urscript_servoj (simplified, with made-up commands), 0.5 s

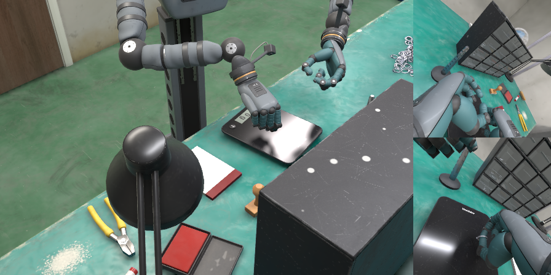R joints 62 20 -70 89 -155 70 -123, 560 0 815, 17 3 -99, 97 17 17, 0, tips 17 42 106, 19 51 107, 7 45 63, -10 43 56, -22 42 51. L joints 94 59 -115 98 59 6 122, 555 108 938, 18 -97 -19, -95 -22 22, 4, tips 17 -33 107, 18 -62 108, 6 -44 74, -10 -40 66, -21 -39 59. Torso joints 639. Camera 1328 -457 1581, -70 26 -66, 38 92 -3
right: servoj([1.0775, 0.3412, -1.2209, 1.5577, -2.7104, 1.2264, -2.1496])
right: rq_move(255)
right: set_thumb([0.017, 0.042, 0.106])
right: set_index([0.019, 0.051, 0.107])
right: set_middle([0.007, 0.045, 0.063])
right: set_ring([-0.010, 0.043, 0.056])
right: set_little([-0.022, 0.042, 0.051])
left: servoj([1.6340, 1.0258, -2.0024, 1.7052, 1.0333, 0.1023, 2.1368])
left: rq_move(244)
left: set_thumb([0.017, -0.033, 0.107])
left: set_index([0.018, -0.062, 0.108])
left: set_middle([0.006, -0.044, 0.074])
left: set_ring([-0.010, -0.040, 0.066])
left: set_little([-0.021, -0.039, 0.059])
set_torso([0.639])

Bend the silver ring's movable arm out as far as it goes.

right: servoj([1.0968, 0.3056, -1.2195, 1.4687, -2.6172, 1.2382, -2.2055])
right: set_thumb([0.021, 0.060, 0.094])
right: set_index([0.023, 0.035, 0.096])
left: rq_move(242)
left: set_thumb([0.017, -0.033, 0.106])
left: set_index([0.018, -0.061, 0.108])
left: set_middle([0.006, -0.044, 0.075])
